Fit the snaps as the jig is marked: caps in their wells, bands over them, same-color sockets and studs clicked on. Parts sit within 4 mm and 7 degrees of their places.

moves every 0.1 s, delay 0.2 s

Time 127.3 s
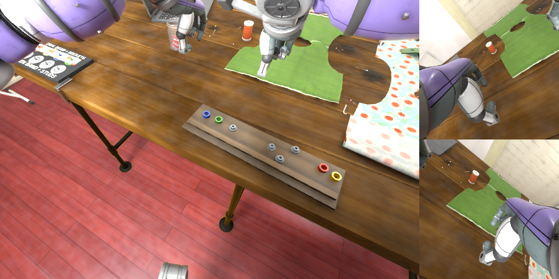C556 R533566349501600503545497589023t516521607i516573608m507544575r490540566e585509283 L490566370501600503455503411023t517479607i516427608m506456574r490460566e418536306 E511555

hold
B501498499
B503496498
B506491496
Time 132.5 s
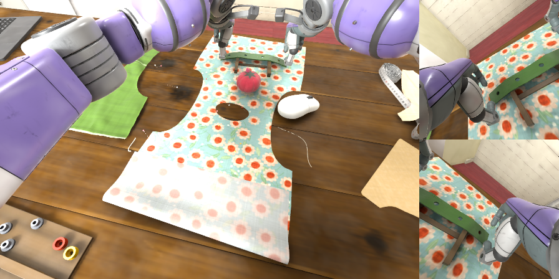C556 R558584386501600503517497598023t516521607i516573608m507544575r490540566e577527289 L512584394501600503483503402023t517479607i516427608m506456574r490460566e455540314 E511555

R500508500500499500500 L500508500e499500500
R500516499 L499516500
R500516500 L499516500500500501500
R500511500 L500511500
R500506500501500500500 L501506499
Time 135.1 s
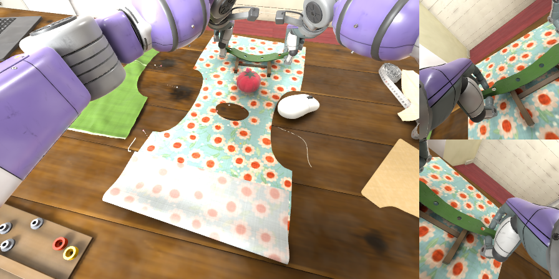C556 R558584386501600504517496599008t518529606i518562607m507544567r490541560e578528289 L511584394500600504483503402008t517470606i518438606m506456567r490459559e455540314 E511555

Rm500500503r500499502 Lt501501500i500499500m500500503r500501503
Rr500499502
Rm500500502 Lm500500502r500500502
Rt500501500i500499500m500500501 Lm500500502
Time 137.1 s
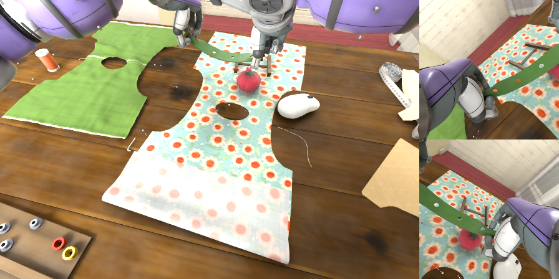C556 R528566352502600504548496587008t518530606i518562607m507544569r490541561e579509286 L487566375502600504451505413009t518471606i518437607m507456570r490459563e418537307 E511555

R470501470499509500500r500500502 L479500482500509500500m500500501
R470502470499509500500m500500502 L479502482500509500500i500499500r500500501
R472505471499508500500 L480505483499508500500m500500502
R474509473499508500500 L482509484499508500500
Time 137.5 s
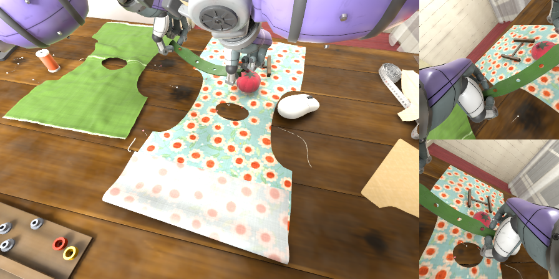C556 R515567338502600503560496580009t518529606i518563607m507544571r490541563e570507289 L478567367502600504440505420010t518471606i518437607m507456570r490459562e407537300 E511555

R480512480500506500500r500499501 L487512487500506500500r500500501
R488513489500503500500m500500501 L493513493500503500500t500499500i500501500
R495510495 L497510497i500502500m500500499r500500499
Lm500500498r500500498
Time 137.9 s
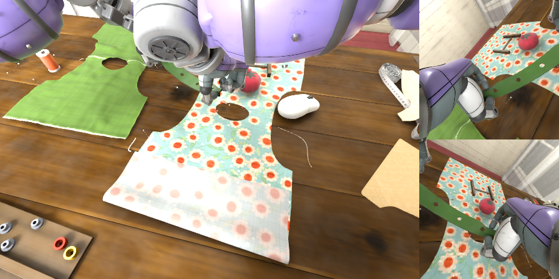C556 R505571328502600503568496574009t518529606i518564607m507543572r490540564e560509292 L471571360503600504432504427010t518471606i518436607m507456571r490459563e399538293 E511555

R500501500 L500501500
hold
Li500499500
Ri500501500 Lm500500501r500500501 B499501500
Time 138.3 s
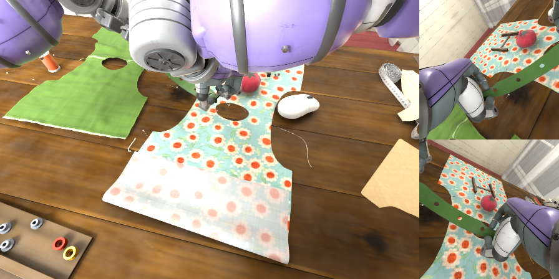C556 R504572327502600503568496573009t518529606i518564607m507543573r490540564e558510293 L470573360503600503432504427009t518470606i518438608m507456570r490459562e398539292 E511555

Lt500501500m500500502 B497504502
Lr500500502 B495508504
Ri500499500 B492511505
R499500500500501500500m500500499 Lm500500501 B489515507
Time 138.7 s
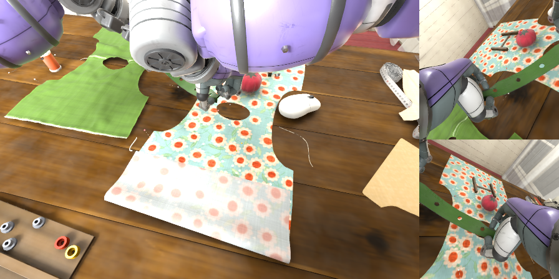C556 R504573327502600503568497573010t518529606i518564607m507543573r490540564e559510293 L470573360502600503432504427010t518471606i518436608m507456571r490459563e398539292 E511555

Rt500501500r500501499 B487519509
R499500500500500500500m500500498 B484522510
Lr500501501 B482525511
Rt500499500 B480528513
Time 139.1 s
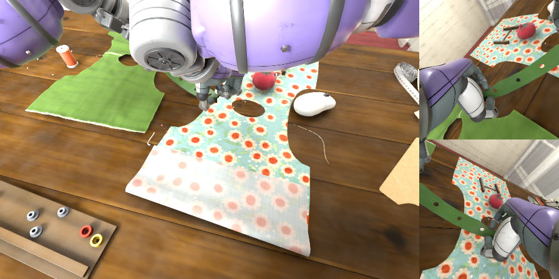C556 R504573328502600503569497573009t518530606i518564607m507543572r490541564e560510293 L470573360503600503432504427010t518471606i518436608m507456572r490459564e399539293 E511555

R500499499m500500501 B478531515
B476532516
B474535516
Rr500499501 B474536517
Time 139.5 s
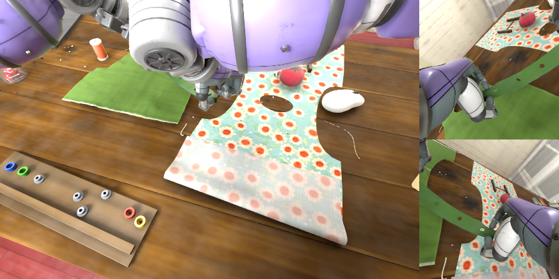C556 R504572327502600503568497573010t518529606i518564607m507543571r490541563e561510293 L470573360503600503432504427010t518471606i518436608m507456572r490460565e400539293 E511555

B473537518
Rm500500501 B472538518
B472539518
B472538517
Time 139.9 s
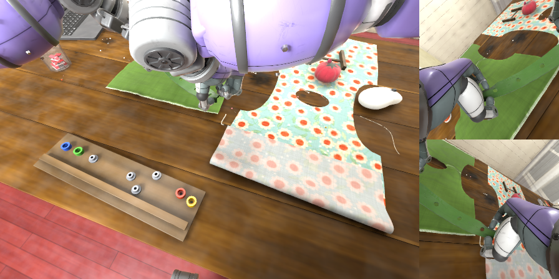C556 R505572327502600503568497573010t518529606i518564607m507543572r490540564e558510293 L470573360503600503432504427010t518471606i518436608m507456572r490460565e398539292 E511555

B472537517
B473536517
B475535517
B476533516
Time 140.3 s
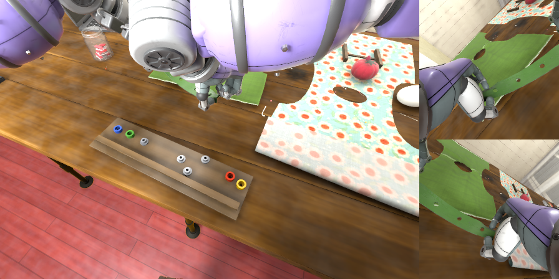C556 R504572327502600503568497573010t518529606i518564607m507543573r490540564e561510294 L470573360503600503432504427010t518471606i518436608m507456572r490460565e401539294 E511555

R501501501 B478531514
B479529513
B481526512
B483523511
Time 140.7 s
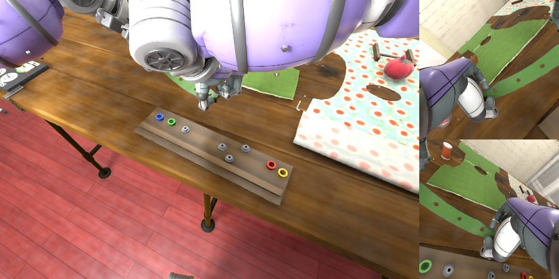C556 R505572328502600503568497573010t518529606i518564607m507543573r490540564e561510294 L470573360503600503432504427010t518471606i518436608m507456572r490460565e400539293 E511555

B486520510
B488516508
B491513506
B494509504
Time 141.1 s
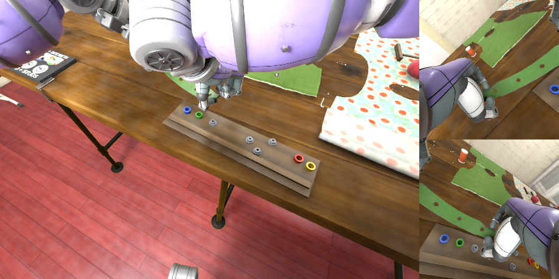C556 R505573328502600503568497573010t518529606i518564607m507543573r490540564e560510293 L470573360503600503432504427010t518471606i518436608m507456572r490460565e399539293 E511555

B496505502
B499502501
B501503501
B504506503
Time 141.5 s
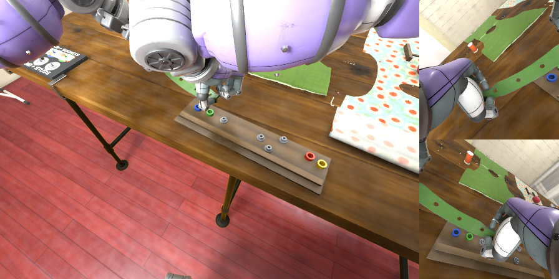C556 R505573328502600503568497573010t518529606i518564607m507543573r490540564e559510293 L471573360503600503432504427010t518471606i518436608m507456572r490460565e398539292 E511555

B506510505
B507514506
B509518507
B511521509
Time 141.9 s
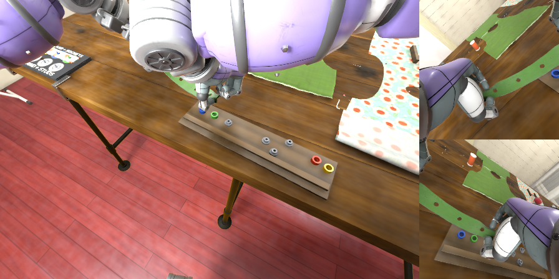C556 R504572328502600503568497573010t518529606i518564607m507543573r490540564e558510293 L470573360503600503432504427010t518471606i518436608m507456572r490460565e398539292 E511555

B512523510
B513526511
B515529512
B516532514
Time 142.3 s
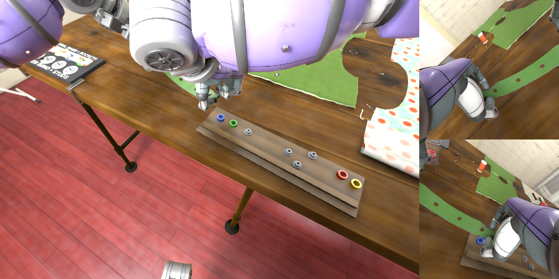C556 R505573327502600503568497573010t518529606i518564607m507543573r490540564e560510292 L470573360503600503432504427010t518471606i518436608m507456572r490460565e399539291 E511555

B517534515
B518535515
B520537516
B520538516
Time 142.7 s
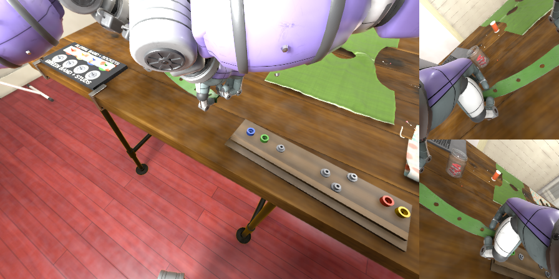C556 R505573327502600503568497573010t518529606i518564607m507543573r490540564e558510293 L470573360503600503432504427010t518471606i518436608m507456572r490460565e398539292 E511555

B520539516
B520539517
B520538517
B520539517
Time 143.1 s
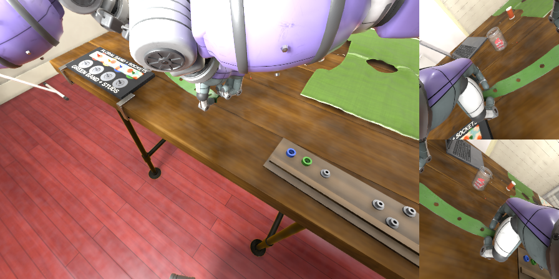C556 R505573327502600503568497573010t518529606i518564607m507543573r490540564e561510291 L470573360503600503432504427010t518471606i518436608m507456572r490460565e400539291 E511555

B519538516
B519537515
B518535515
B517534514
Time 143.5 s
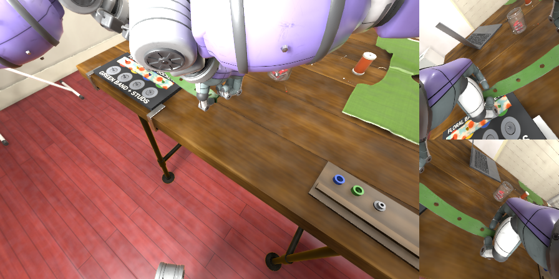C556 R505573327502600503568497573010t518529606i518564607m507543573r490540564e561510291 L471573360503600503432504427010t518471606i518436608m507456572r490460565e400539291 E511555

B516532514
B515528512
B514525511
B512523510
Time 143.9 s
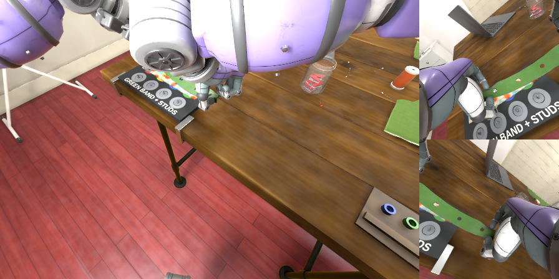C556 R505573327502600503568497573010t518529606i518564607m507543573r490540564e559510293 L471573360503600503432504427010t518471606i518436608m507456572r490460565e398539292 E511555

B510520509
B508516507
B507513505
B505509504
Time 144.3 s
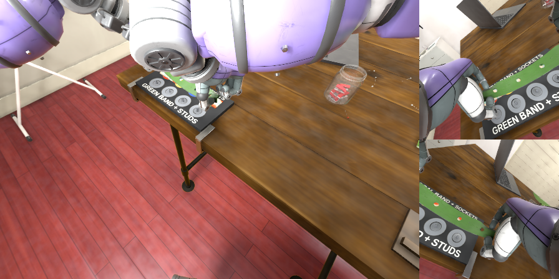C556 R505573327502600503568497573010t518529606i518564607m507543573r490540564e560510292 L471573360503600503432504427010t518471606i518436608m507456572r490460565e399539292 E511555

B503506502
hold
hold
hold
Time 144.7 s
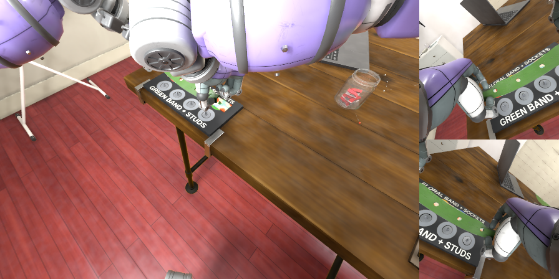C556 R505573327502600503568497573010t518529606i518564607m507543573r490540564e559510293 L470573360503600503432504427010t518471606i518436608m507456572r490460565e398539292 E511555

hold
hold
R495501500 L494501500
R491503500 L490503499
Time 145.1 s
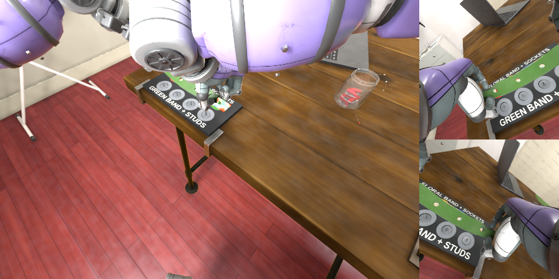C556 R505573328502600503568497573010t518529606i518564607m507543573r490540564e558510293 L470573360503600503432504427010t518471606i518436608m507456572r490460565e398539292 E511555

R491510500 L490510499499500500500
R493517500500499500500 L493517499
R497517500 L496517500
R499511500 L499512500
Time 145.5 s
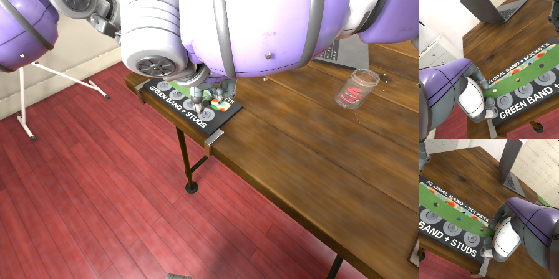C556 R501576328502600503568497573010t518529606i518564607m507543573r490540564e556512294 L467576360503600502432504427010t518471606i518436608m507456572r490460565e396539290 E511555

R500506500 L500505500
hold
hold
hold
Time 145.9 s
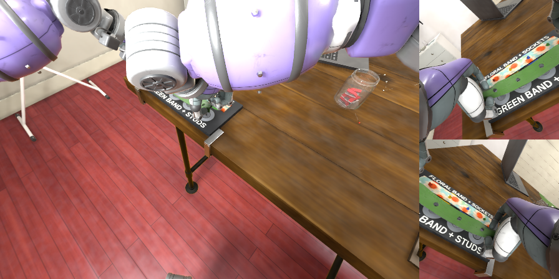C556 R501580328502600503568497573010t518529606i518564607m507543573r490540564e554515294 L466580359503600502432503427010t518471606i518436608m507456572r490460565e396541289 E511555

R500500500 L500501500
R501502500 L500502499
R501505500 L500505499
R500507500 L500507500
R500509500 L500509500
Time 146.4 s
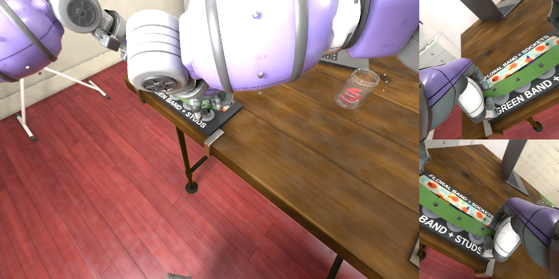C556 R501580328502600503568497573010t518529606i518564607m507543573r490540564e555515294 L466580359503600502432504427010t518471606i518436608m507456572r490460565e396541289 E511555

R500510500 L500509500
R500509499 L500509500
R500508499 L500509501
R500507500 L500508501
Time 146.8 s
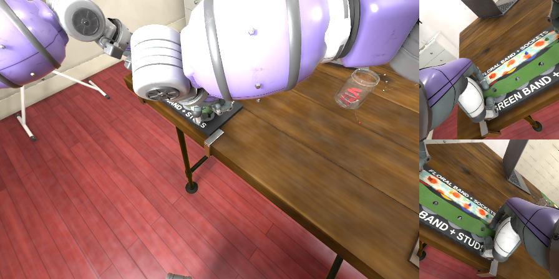C556 R501584328502600503568497573010t518529606i518564607m507543573r490540564e554517295 L466584359503600502432503427010t518471606i518436608m507456572r490460565e395542289 E511555

R500506500i500501500 L500505500
Rt500499500r500500501 Li500499500m500500501
Rt499498500i499503500m499500501 L500501500t499502500i499497500m500500502r500500501
Ri499503500m499500502r500500501 Li499496500
